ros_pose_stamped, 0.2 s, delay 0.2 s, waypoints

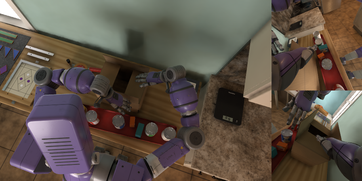R 516 -172 275, -2 -12 -99, 8 99 -12, 29, tips 56 104 74, 27 144 97, 5 153 102, -18 142 101. L 325 7 285, -23 32 -92, -24 90 37, 28, tips 56 -104 74, 27 -144 97, 4 -151 106, -18 -145 97. Base. Camera 134 -188 1219, 33 10 -94, 31 -95 1
right_pose: {position: {x: 0.5159, y: -0.1717, z: 0.2753}, orientation: {x: -0.042, y: -0.997, z: 0.060, w: 0.005}}
right_gripper: {position: 0.0294}
right_thumb: {thumb_x: 0.0557, thumb_y: 0.1041, thumb_z: 0.0743}
right_index: {index_x: 0.0268, index_y: 0.1436, index_z: 0.0971}
right_middle: {middle_x: 0.0045, middle_y: 0.1533, middle_z: 0.1017}
right_ring: {ring_x: -0.0176, ring_y: 0.1420, ring_z: 0.1012}
left_pose: {position: {x: 0.3249, y: 0.0073, z: 0.2852}, orientation: {x: 0.142, y: -0.969, z: -0.179, w: 0.091}}
left_gripper: {position: 0.0281}
left_thumb: {thumb_x: 0.0555, thumb_y: -0.1041, thumb_z: 0.0740}
left_index: {index_x: 0.0266, index_y: -0.1436, index_z: 0.0969}
left_middle: {middle_x: 0.0044, middle_y: -0.1507, middle_z: 0.1056}
left_ring: {ring_x: -0.0180, ring_y: -0.1447, ring_z: 0.0974}
base: {forward: 0.0000, left: 0.0000, turn_left: 0.000}

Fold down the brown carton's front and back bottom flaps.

right_pose: {position: {x: 0.5427, y: -0.2050, z: 0.2353}, orientation: {x: 0.002, y: -1.000, z: 0.003, w: 0.001}}
right_gripper: {position: 0.0285}
right_thumb: {thumb_x: 0.0554, thumb_y: 0.1037, thumb_z: 0.0741}
right_index: {index_x: 0.0276, index_y: 0.1430, index_z: 0.0971}
right_middle: {middle_x: 0.0048, middle_y: 0.1532, middle_z: 0.1017}
right_ring: {ring_x: -0.0179, ring_y: 0.1455, ring_z: 0.0966}
left_pose: {position: {x: 0.3413, y: 0.0212, z: 0.3332}, orientation: {x: 0.043, y: -0.977, z: -0.189, w: 0.091}}
left_gripper: {position: 0.0284}
left_thumb: {thumb_x: 0.0550, thumb_y: -0.1037, thumb_z: 0.0740}
left_index: {index_x: 0.0263, index_y: -0.1439, index_z: 0.0971}
left_middle: {middle_x: 0.0044, middle_y: -0.1541, middle_z: 0.1008}
left_ring: {ring_x: -0.0181, ring_y: -0.1449, ring_z: 0.0973}
base: {forward: 0.0007, left: 0.0009, turn_left: 0.000}
